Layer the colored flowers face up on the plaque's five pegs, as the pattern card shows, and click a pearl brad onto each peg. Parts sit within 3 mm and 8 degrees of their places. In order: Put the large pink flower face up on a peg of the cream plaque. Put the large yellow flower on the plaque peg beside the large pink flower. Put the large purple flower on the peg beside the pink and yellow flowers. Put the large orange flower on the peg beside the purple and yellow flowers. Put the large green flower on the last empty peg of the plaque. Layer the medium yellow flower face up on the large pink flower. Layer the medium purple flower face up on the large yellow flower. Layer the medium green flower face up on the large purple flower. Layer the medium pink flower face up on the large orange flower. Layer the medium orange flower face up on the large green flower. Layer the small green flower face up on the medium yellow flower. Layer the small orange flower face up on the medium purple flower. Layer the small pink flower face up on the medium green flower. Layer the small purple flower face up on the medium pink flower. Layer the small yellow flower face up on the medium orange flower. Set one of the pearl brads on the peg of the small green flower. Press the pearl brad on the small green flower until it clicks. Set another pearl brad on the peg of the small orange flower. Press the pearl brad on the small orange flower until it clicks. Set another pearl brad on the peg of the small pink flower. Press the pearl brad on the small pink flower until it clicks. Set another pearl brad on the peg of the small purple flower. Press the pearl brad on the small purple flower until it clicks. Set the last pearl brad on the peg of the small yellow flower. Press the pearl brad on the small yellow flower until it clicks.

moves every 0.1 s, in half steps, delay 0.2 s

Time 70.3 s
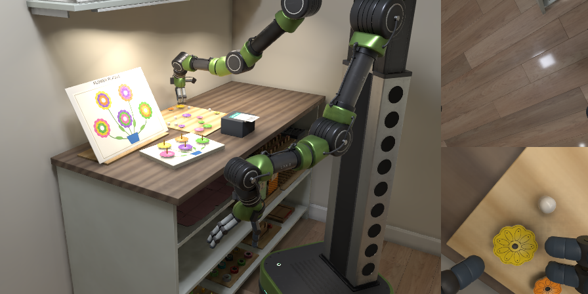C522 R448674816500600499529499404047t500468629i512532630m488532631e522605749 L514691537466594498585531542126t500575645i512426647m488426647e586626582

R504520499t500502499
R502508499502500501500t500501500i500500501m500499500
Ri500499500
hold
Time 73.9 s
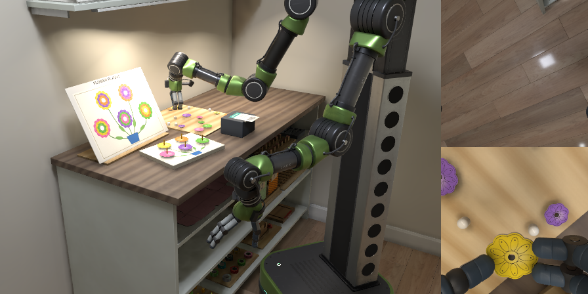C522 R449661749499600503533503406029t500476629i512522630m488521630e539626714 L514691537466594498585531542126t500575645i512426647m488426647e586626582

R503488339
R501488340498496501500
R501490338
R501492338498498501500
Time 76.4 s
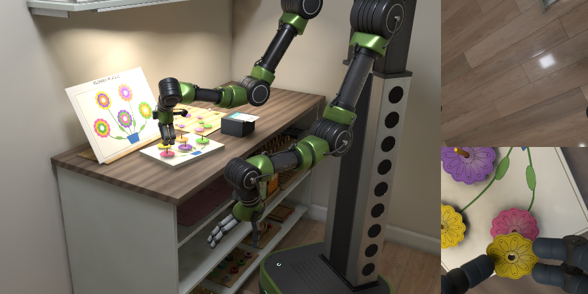C522 R451665658498600504539504408029t500476629i512522630m488521630e533619683 L514691536466594499585531542126t500575645i512426647m488426647e587626582

R501516502
R501520502
R501526502
R502532501
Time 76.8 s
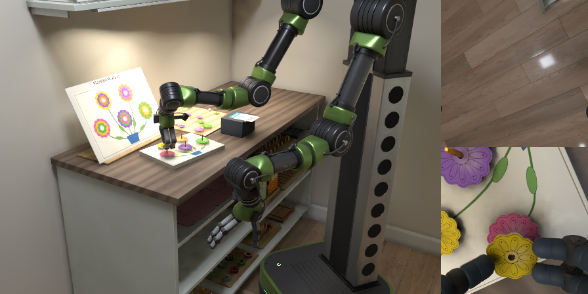C522 R451668658498600504539505408029t500476629i512522630m488521630e533620683 L514691536466594499585531542126t500575645i512426647m488426647e586626582

R502530501
R502524501
hold
hold
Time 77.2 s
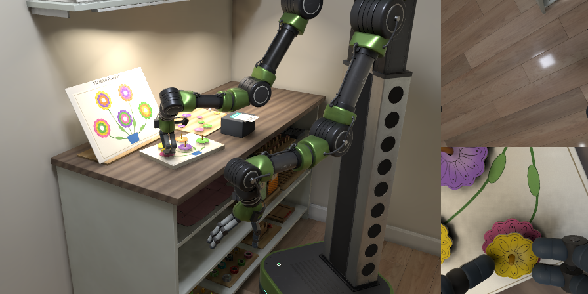C522 R451673658498600504539505408029t500476629i512522630m488521630e534620683 L514691536466594499585531542126t500575645i512426647m488426647e587626582

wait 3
R501500504
hold
hold
Rt500501500i500499499m500499500
R501498504t500499500i500499500m500499500
R501494504t500498500i500502500m500502500
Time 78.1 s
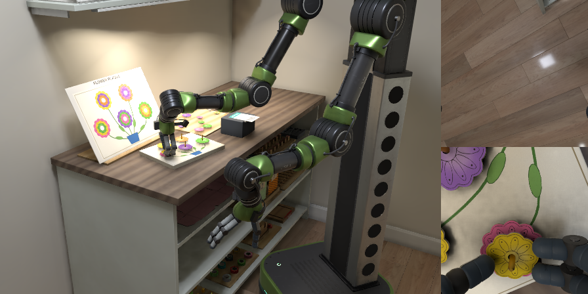C522 R451674658498600504540505408029t500476629i512522630m488521630e534620683 L514691536466594499585531542126t500575645i512426647m488426647e587626582

R501488504t500497500i500503500m500503500
R501472502t500496500i500505500m500504500
R502456506m500504500
R502440531i500503500m500505500
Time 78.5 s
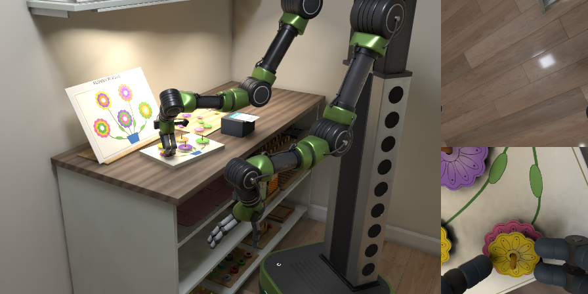C522 R451672658498600504540505408035t500473629i512525630m488523631e534620683 L514691536466594499585531542126t500575645i512426647m488426647e586626582

R503436563499500498500
R506442604i500501500
R508454633498500499500
R509468651
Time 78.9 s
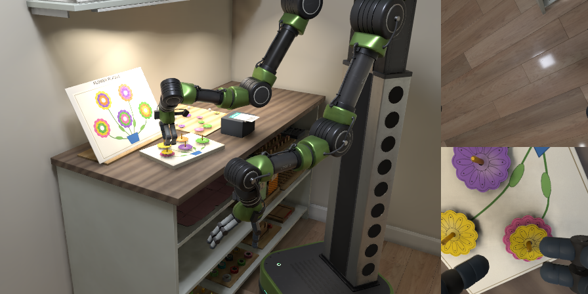C522 R451663666498600504540504408040t500471629i512528630m488528631e535622687 L514691536466594499585531542126t500575645i512426647m488426647e586626582

R508480657
R511488659
R511494659500502500500t500499501
R513498658
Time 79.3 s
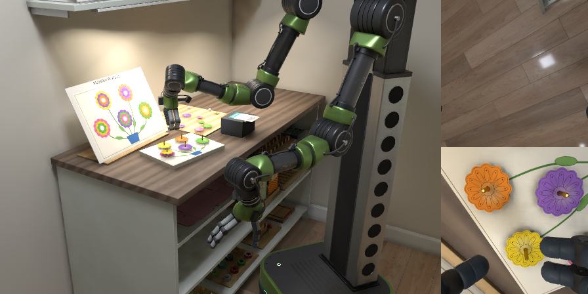C522 R452659692499600502540503408040t500471629i512528631m488528631e540626698 L514691536466594499585531542126t500575645i512426647m488426647e586626582

R513502658500500500500
R513508658
R513512658500498500500
R513516658
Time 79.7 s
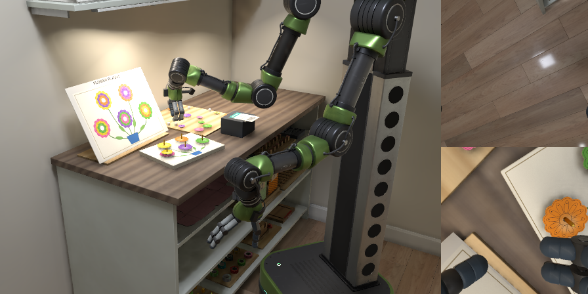C522 R454659718499600502539502408041t500470630i512528630m488528631e544628706 L514691536466594499585531542126t500575645i512426647m488426647e586626582

R514518656
R514522656500498500500
R516526655
R516532655500498500500
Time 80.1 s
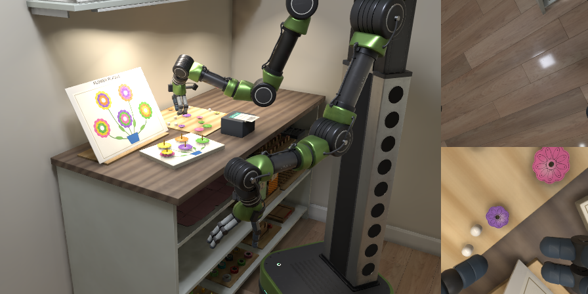C522 R455662744499600501540501408041t500470630i512528630m488528631e545628714 L514691536466594499585531542126t500575645i512426647m488426647e586626582

R517536651
R515538637500498500500
R512538619
R510536589500498500500
